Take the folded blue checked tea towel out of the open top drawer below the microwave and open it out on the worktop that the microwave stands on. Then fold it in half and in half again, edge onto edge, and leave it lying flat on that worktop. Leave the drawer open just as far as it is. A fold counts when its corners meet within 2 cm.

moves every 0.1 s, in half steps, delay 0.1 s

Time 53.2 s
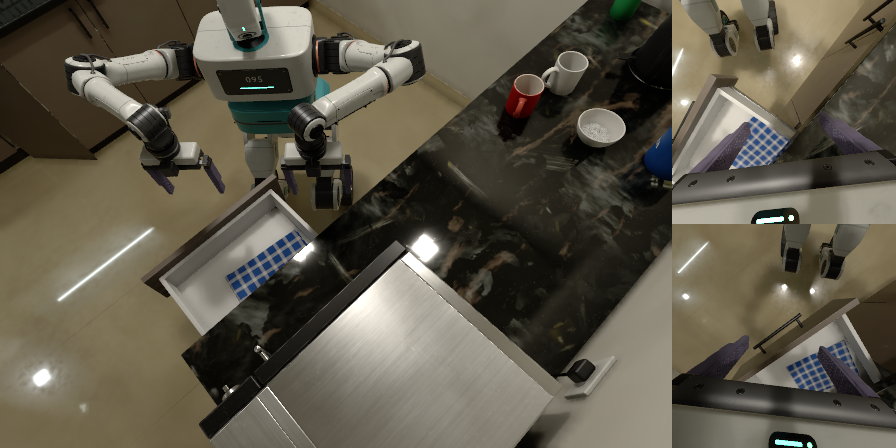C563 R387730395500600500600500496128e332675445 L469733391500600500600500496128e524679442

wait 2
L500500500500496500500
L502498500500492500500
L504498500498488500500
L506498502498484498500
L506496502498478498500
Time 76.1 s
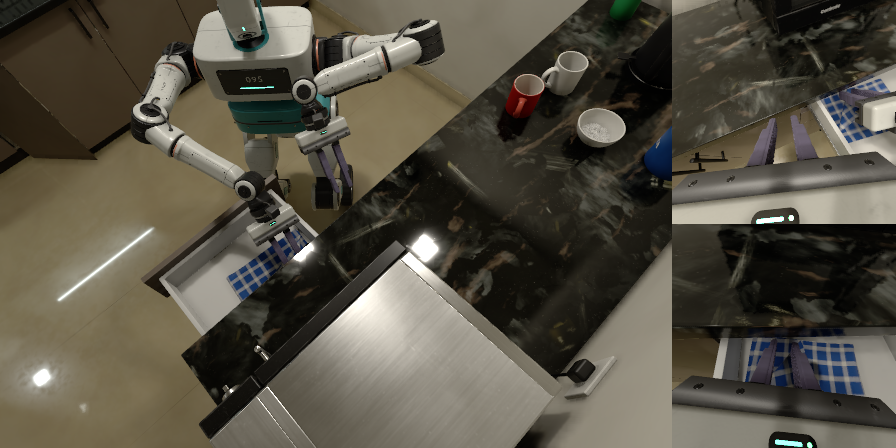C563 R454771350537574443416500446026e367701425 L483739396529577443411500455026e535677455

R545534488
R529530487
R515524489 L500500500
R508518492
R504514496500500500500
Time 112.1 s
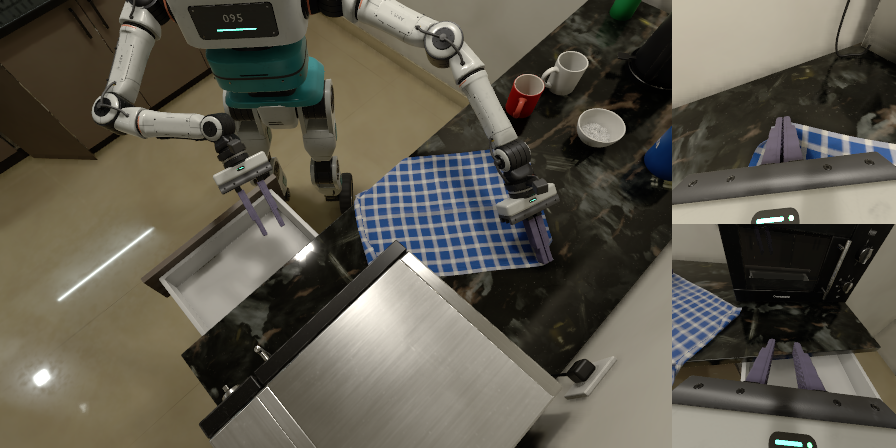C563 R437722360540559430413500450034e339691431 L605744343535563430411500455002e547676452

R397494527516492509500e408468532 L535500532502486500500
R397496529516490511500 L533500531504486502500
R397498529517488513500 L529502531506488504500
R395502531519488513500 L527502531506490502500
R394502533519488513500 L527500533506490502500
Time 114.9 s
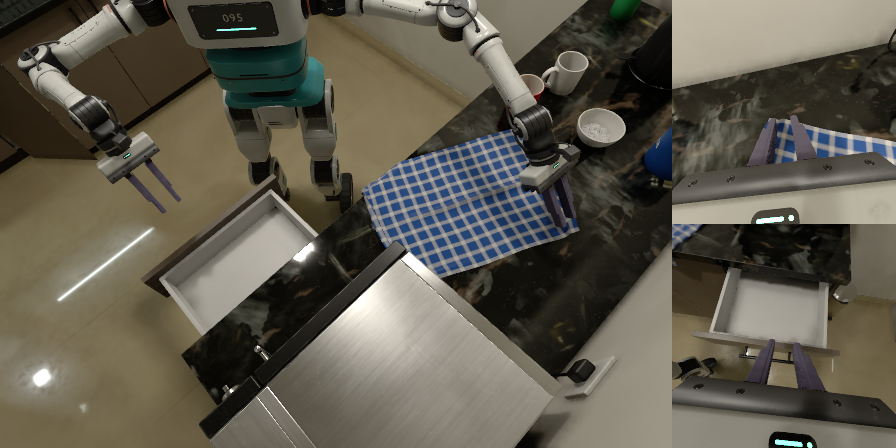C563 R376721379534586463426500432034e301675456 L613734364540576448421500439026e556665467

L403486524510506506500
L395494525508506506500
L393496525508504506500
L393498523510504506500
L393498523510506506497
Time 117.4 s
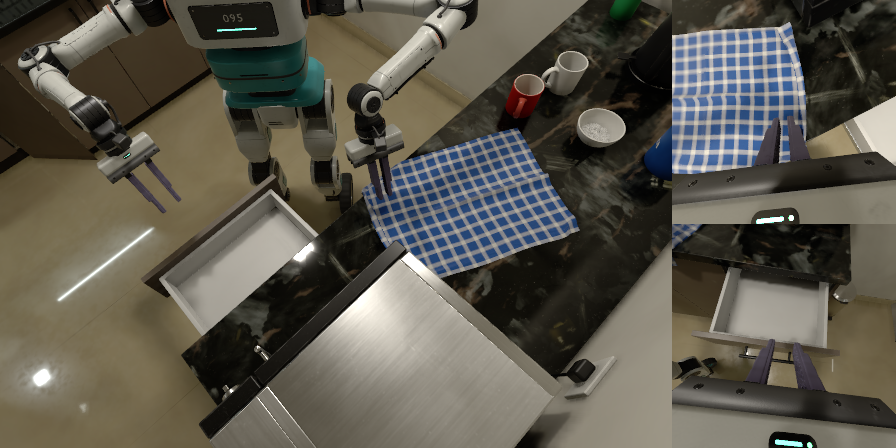C563 R376721378534586463426500432034e301675456 L509738387515593466407501462014e552659461

L485528485498510500500
L487514475498506500500e487492479
L487504469498504500500
L486498465
L488500463498504500500
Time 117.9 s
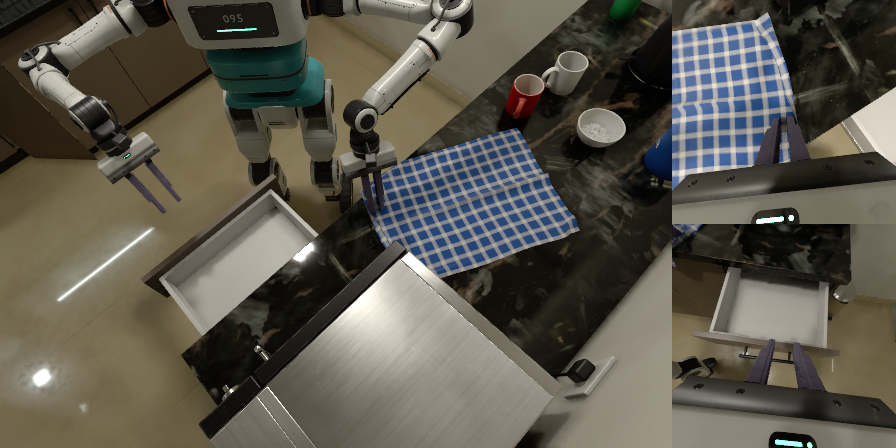C563 R376721379534586463426500432034e301676456 L504745381512592463405500470014e548659453

L494500460
L500498456496502500500
L504498452494504498500
L510500450494504498500
L514500449494504500500
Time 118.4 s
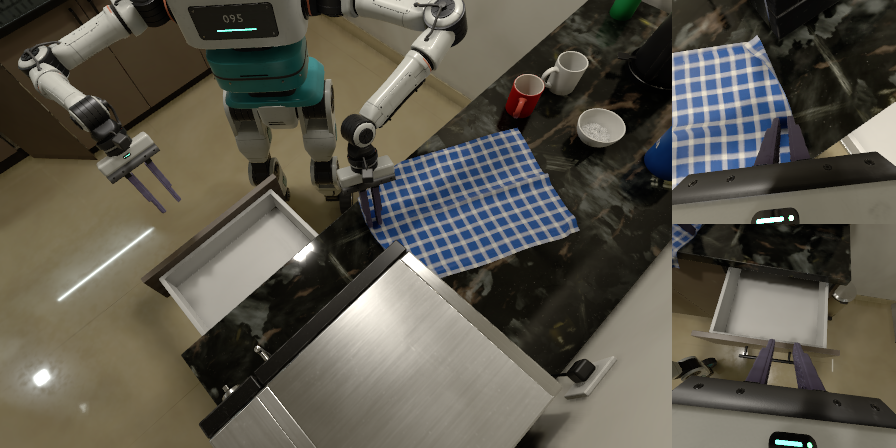C563 R376721379534586463426500432034e301676456 L503745369512591460404500473014e544660447

L514498449494504500500
L516498449492506498500
L518500451492506498500e489498487
L518500453492506498500
L518498451490506498500
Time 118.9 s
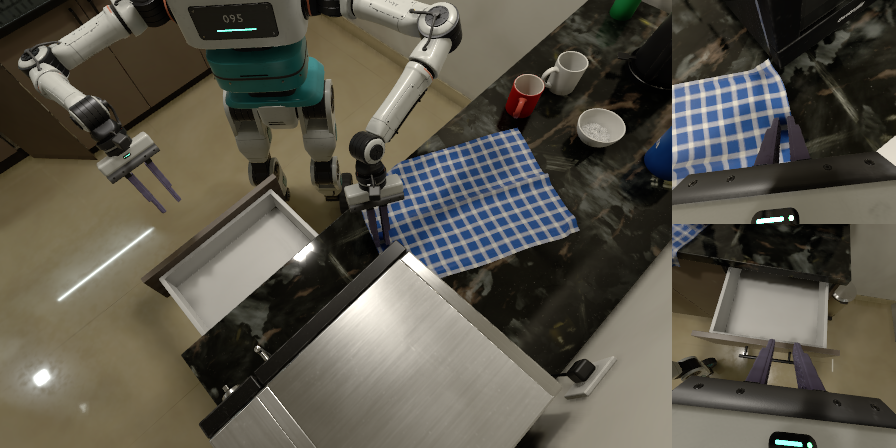C563 R376721379534586463426500432034e301676456 L508745355511588454403500478014e540660444

L520500451490506500500
L522498453492506500500
L524498453492506498500
L526498453492506498500
L526498457492504500500
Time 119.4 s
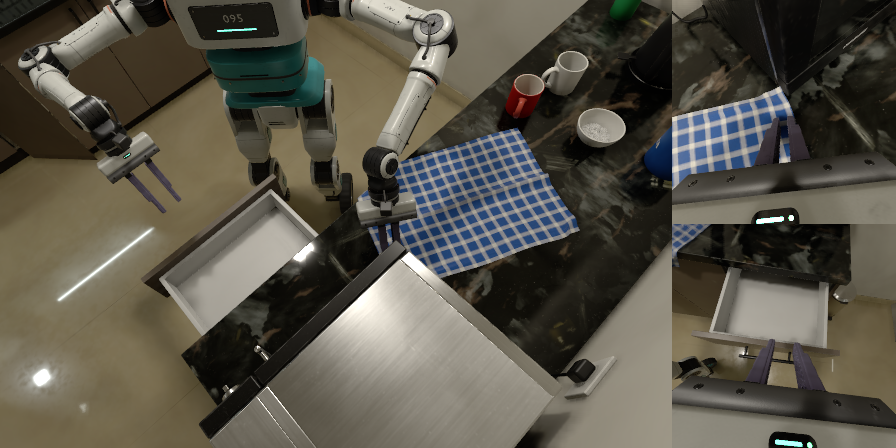C563 R376721379534586463426500432034e301676456 L514745341509585447401500483014e538663441

L526498461494504500500
L526498463494504500500
L524500463494504500500
L525494467
L525486469498502498500
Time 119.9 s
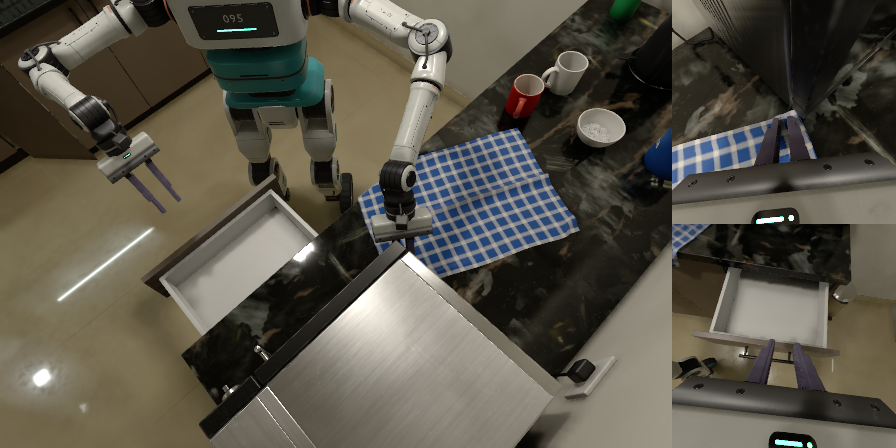C563 R376721379534586463426500432034e301676456 L521744331507582443401500487014e535666438

L523474479
L520462491500498500500
L528452511504492502500
L533452533510486502500e517464521
L537454558514480503500
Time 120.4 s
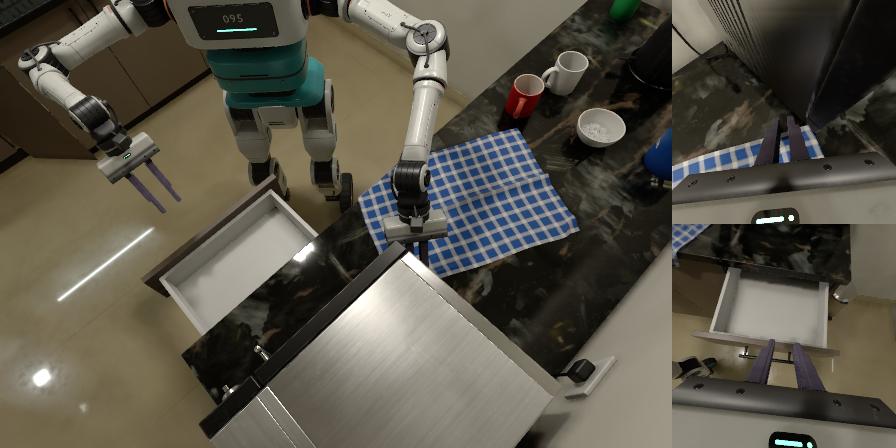C563 R376721379534586463426500432034e301675456 L528735329508583445401499484014e536662439

L545458576518476503500
L533474562514480503500
L513490527
hold
L500502498502500500500
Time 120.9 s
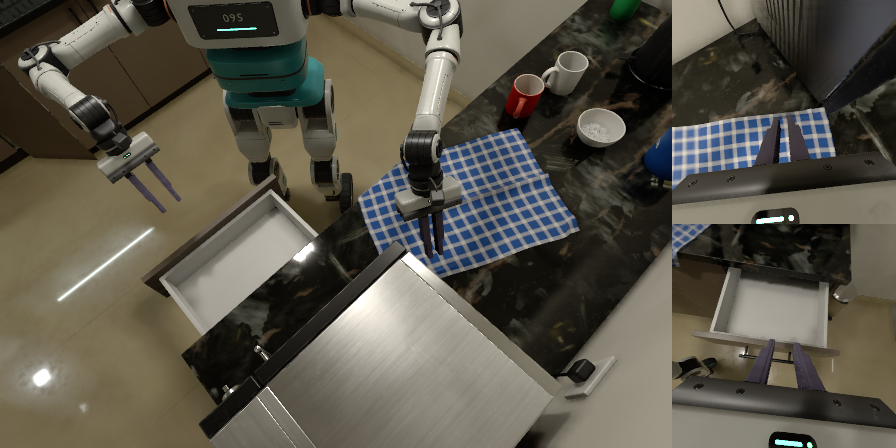C563 R376721379534586463426500432034e301675456 L536727342514588455405500470014e542657445

hold
L500500500
hold
L496516494490498496500
L489536485476494491500
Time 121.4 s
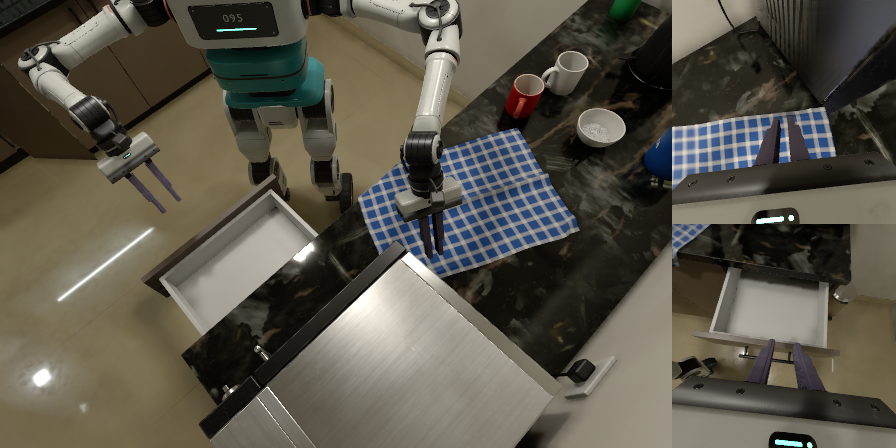C563 R376721379534586463426500432034e301675456 L535728341516587453405500469014e542658445

L485550483468494489500
L483550485468494491500
L486548491478496495500
L492544496
L498534498
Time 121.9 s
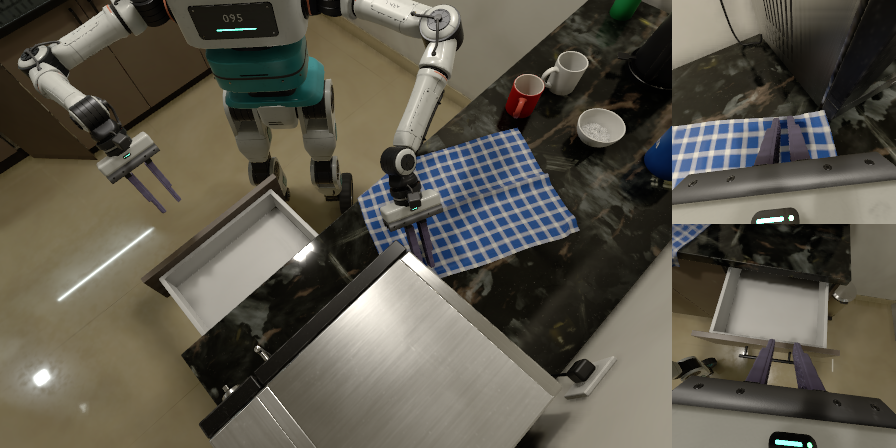C563 R376721379534586463426500432034e301675456 L532742338524573436406500465014e542664445

L500524498
L514514493
L535506484e496500496
L551502478e496496498
L553502474
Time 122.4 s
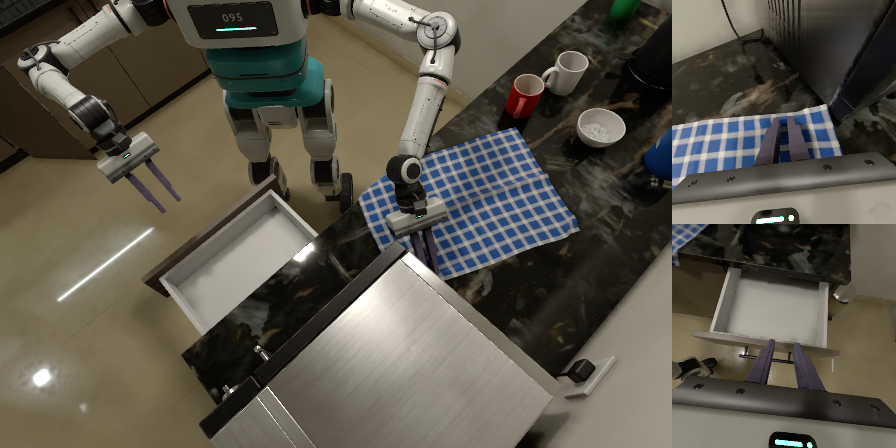C563 R376721379534586463426500432034e301675456 L537745336524573436406500465014e542665444

L553502470
L551502468
L552502466
L550502466
L548502464
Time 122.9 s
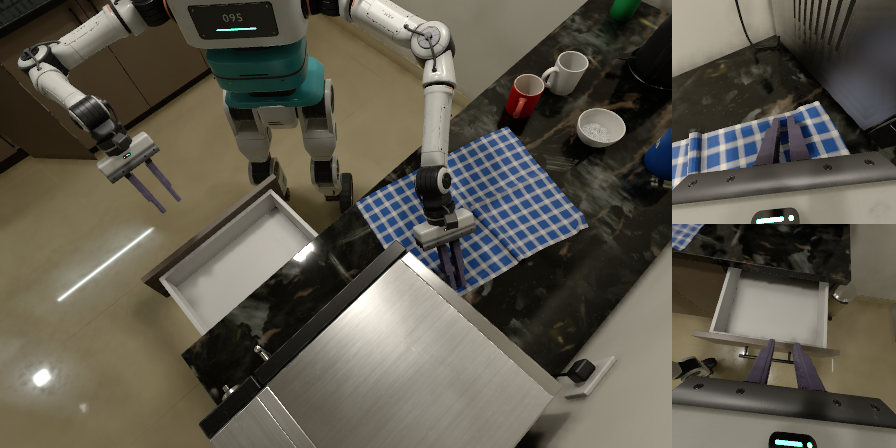C563 R376721379534586463426500432034e301675456 L552745326523574436406499465014e537669439

L548500462
L535488472498500498500
L519470487
L508452504500498500500
L503446522502496502500
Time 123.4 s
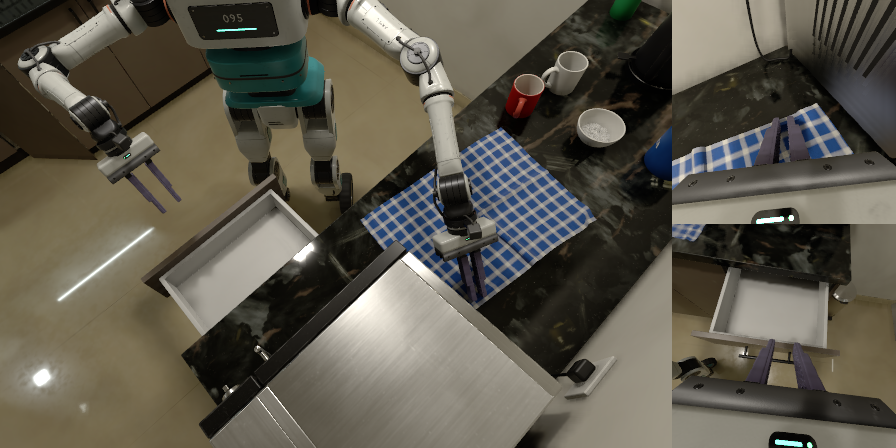C563 R376721379534586463426500432034e301675456 L560739321524573436407500464014e533671436

L504452550508494504500
L504460582512490507500
L506466600514488509500
L505468604516486509500e551466572
L503470604516486509500e543474570
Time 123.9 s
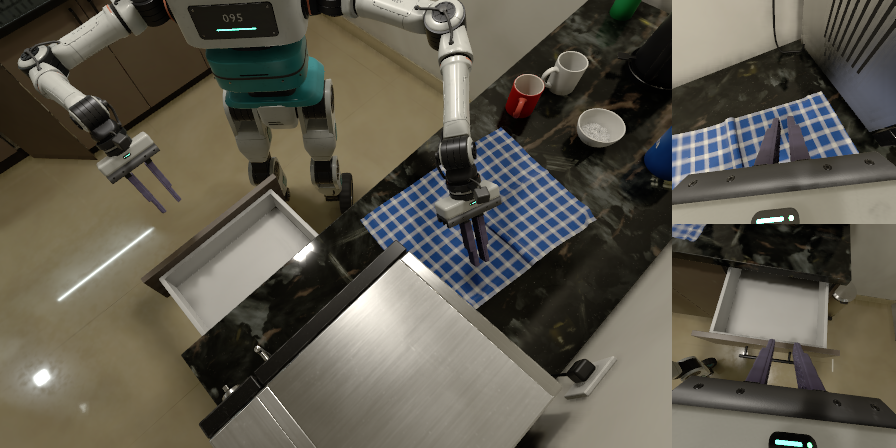C563 R376721379534586463427500432034e301675456 L561729340525580445410498457014e545662449

L503470604516486509500
L505470606516486509500
L503468604516486509500
L503468604516486509500
L503468604516486511500
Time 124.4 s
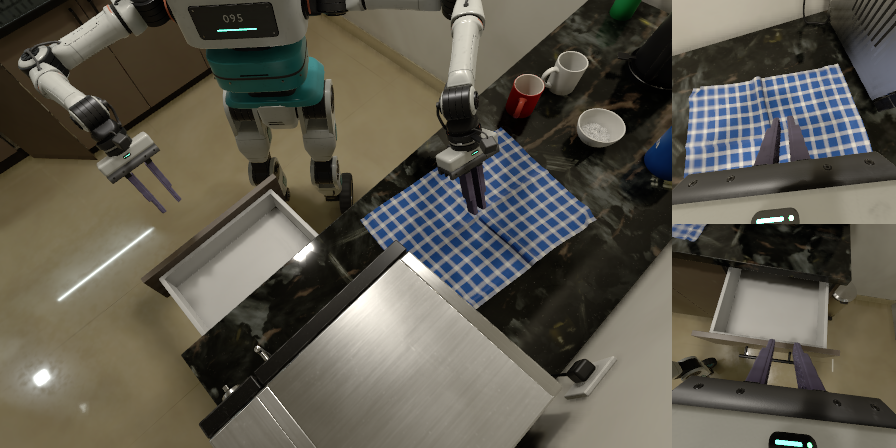C563 R376721379534586463427500432034e301675456 L562719372525588460417498444014e557660473

L503468606516488511500
L503470606518488509500
L503468604518486509500
L503468602516486509500
L503478574512490507500
